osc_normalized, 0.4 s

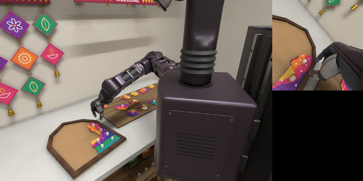R 439 -267 830, 4 -2 -100, 92 -39 5, 14, tips 12 20 104, 13 58 106, 5 36 62, -9 34 55, -18 33 50. Base. Camera 89 328 1255, 23 -88 -40, -97 -24 -3

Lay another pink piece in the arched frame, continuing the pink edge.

[-0.121, -0.379, 0.001, 0.004, 0.001, -0.205, 0.64, 0.000, 0.000, 0.000, 0.000, 0.000, 0.000, 0.000, 0.000, 0.000, 0.000, 0.000, 0.000, 0.000, 0.000, 0.000, 0.000, 0.000, 0.000]
